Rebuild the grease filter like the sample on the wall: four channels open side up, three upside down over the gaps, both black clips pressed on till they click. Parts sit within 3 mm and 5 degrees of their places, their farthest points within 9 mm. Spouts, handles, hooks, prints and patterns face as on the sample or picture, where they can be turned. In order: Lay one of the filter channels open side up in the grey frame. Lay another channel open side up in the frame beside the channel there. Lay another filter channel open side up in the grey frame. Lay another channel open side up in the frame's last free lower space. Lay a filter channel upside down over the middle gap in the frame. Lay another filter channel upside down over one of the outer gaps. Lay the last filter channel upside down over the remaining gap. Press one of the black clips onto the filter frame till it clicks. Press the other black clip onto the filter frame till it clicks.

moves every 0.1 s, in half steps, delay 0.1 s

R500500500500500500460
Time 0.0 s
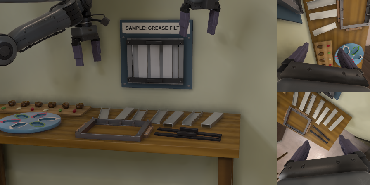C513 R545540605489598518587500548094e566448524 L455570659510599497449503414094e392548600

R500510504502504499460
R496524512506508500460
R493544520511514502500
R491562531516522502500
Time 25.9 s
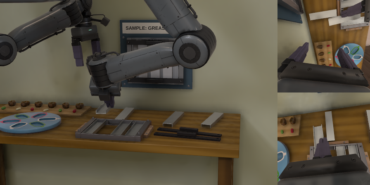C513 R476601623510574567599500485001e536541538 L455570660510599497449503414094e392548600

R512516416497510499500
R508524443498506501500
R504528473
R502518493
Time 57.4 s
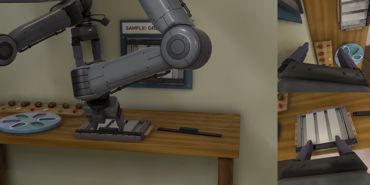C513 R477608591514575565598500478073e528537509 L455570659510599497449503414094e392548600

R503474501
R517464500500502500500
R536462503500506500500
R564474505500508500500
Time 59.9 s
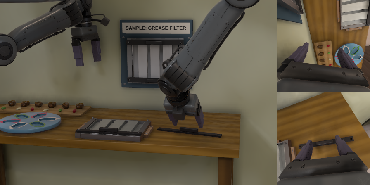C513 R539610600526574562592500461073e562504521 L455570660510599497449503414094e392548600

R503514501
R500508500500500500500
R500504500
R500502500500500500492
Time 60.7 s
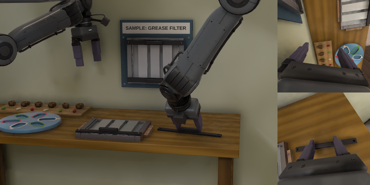C513 R540613601526574562592500461058e561506521 L455570659510599497449503414094e392548600

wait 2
R500482500
R498462501500498500500
R491440504500496500500
R476428509500492500500
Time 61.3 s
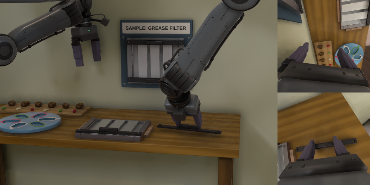C513 R539607601526574562592500462058e564500522 L455570659510599497449503414094e392548600

R447446518500490500500
R418470527500492500500
R401490532500492500500
R398500535502492499500
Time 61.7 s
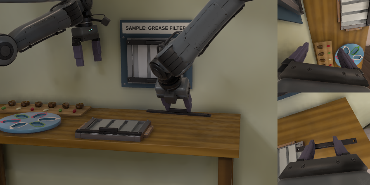C513 R526597605522575563595500467058e562505522 L455570659510599497449503414094e392548600

R400504535503492501500e446598499
R399504533501492502500
R400504535500492500500
R401506532500492500500
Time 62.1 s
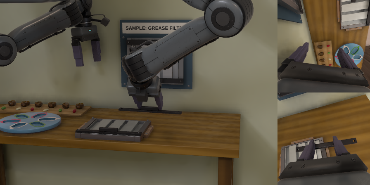C513 R504597613518574565596500473058e548527522 L455570659510599497449503414094e392548600

R407510532500492500500
R420518527500492500500
R447526518
R475530508
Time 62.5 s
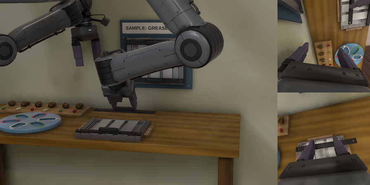C513 R485601619514574566598500479058e534541526 L455570660510599497449503414094e392548600

R494520502
R500506500
hold
hold
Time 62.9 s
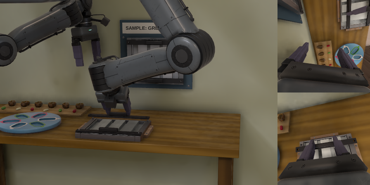C513 R483604620514574566598500479058e533542526 L455570659510599497449503414094e392548600

R504502509
R505504519498500501500
R506506521
R504506516
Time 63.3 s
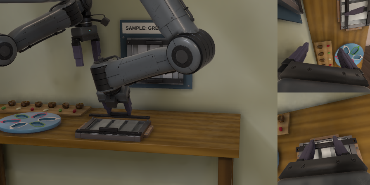C513 R484605623514575565598500479058e533542528 L455570660510599497449503414094e392548600

R501508508
R500510504
R501510502
R500510500
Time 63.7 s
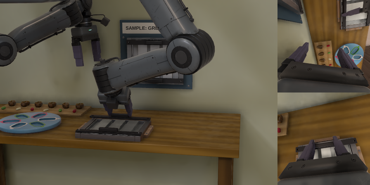C513 R484607624514575565598500479058e533542529 L455570659510599497449503414094e392548600

R500514500
R501516502
R501520502
R501526504
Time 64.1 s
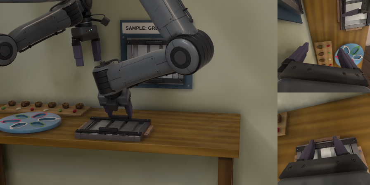C513 R484608624514574565598501479058e532542529 L455570659510599497449503414094e392548600

R501528504
R501526504497500499500
R501528504
R501526504
R501516502
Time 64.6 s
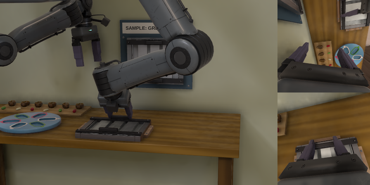C513 R484609625514574566598501479058e532543529 L455570659510599497449503414094e392548600

R500506500
R499498498
R499494498
R499492498
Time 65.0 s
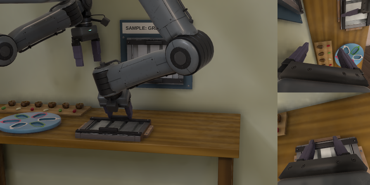C513 R484609624514574565598500479058e532543529 L455570660510599497449503414094e392548600

hold
hold
hold
R500500500500500500515
hold
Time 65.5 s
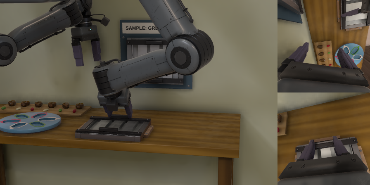C513 R484608624514574565598500479058e532542529 L455570659510599497449503414094e392548600

R500500500
hold
hold
hold
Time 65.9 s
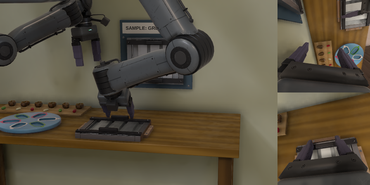C513 R484608625514575565598500479073e532542529 L455570660510599497449503414094e392548600

R501502497
hold
hold
hold
R500482500
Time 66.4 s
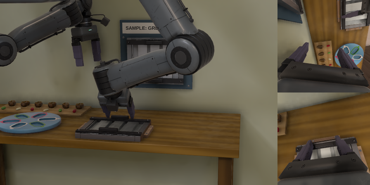C513 R484608624514575565598500479073e532542529 L455570659510599497449503414094e392548600

R499464496497500499500
R496452478492500501500
R491448465486500503500
R494466472e521488520
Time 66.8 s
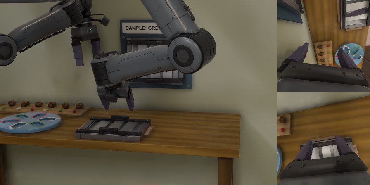C513 R483599620513578561598500479073e534541528 L455570659510599497449503414094e392548600

Re534484549
Re536482559
Re531482559
R499500498498500501500e529480558
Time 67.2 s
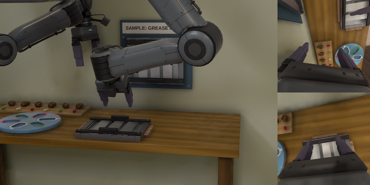C513 R483597619513579560598500479073e541537539 L455570659510599497449503414094e392548600

Re526480556
R501500502e522478556
Re518476557
Re515476556
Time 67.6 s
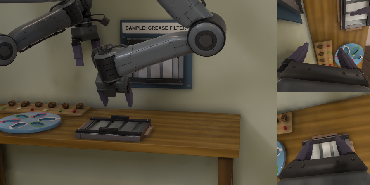C513 R483597619513579560598500479073e546532552 L455570660510599497449503414094e392548600

Re513476555
Re509476557
Re507474557
Re505472556
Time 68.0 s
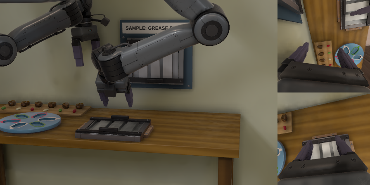C513 R483597619513579560598500479073e549527564 L455570659510599497449503414094e392548600

Re502472555
Re499470554
Re498468555
Re496466555
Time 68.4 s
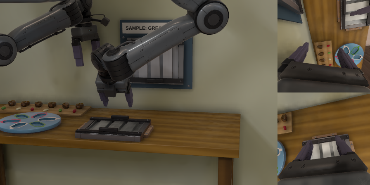C513 R483597619513579560598500479073e549520577 L455570659510599497449503414094e392548600

Re494468552
Re493468548
Re490460557
Re488444575
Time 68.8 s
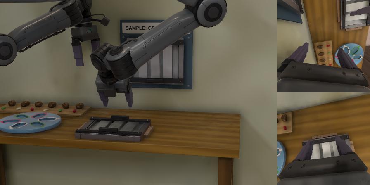C513 R483597619513579559598500479073e549518581 L455570659510599497449503414094e392548600

Re485430589
Re484424596
R500494494498500501521e488416597
R494470468490500502500e513406572
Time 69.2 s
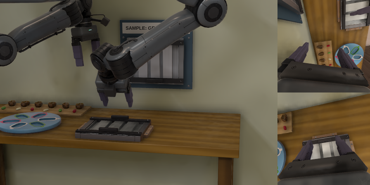C513 R481597617512580559598501479073e548513587 L455570659510599497449503414094e392548600

R499444453481500501500e545448478
R494450445482500503500e552504413
R494468457486500503500e535518424
R495484487e515510460
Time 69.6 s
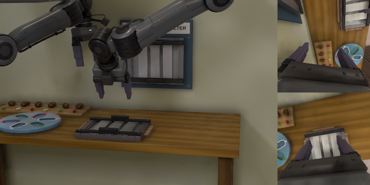C513 R481587608511586549598500479094e556508578 L455570659510599497449503414094e392548600

hold
R500500500
hold
hold
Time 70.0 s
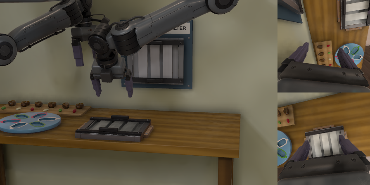C513 R481587608510587549598500479094e557508577 L455570659510599497449503414094e392548600

hold
hold
hold
hold
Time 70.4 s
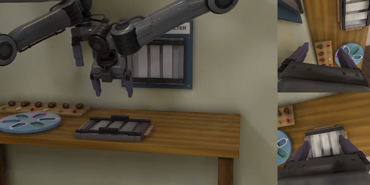C513 R480587608510587549598500479094e557508577 L455570659510599497449503414094e392548600

hold
hold
hold
hold
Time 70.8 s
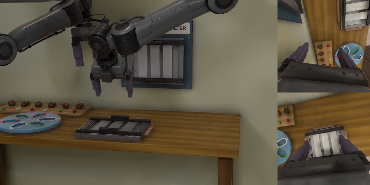C513 R480587608510587549598500479094e557508577 L455570659510599497449503414094e392548600

done
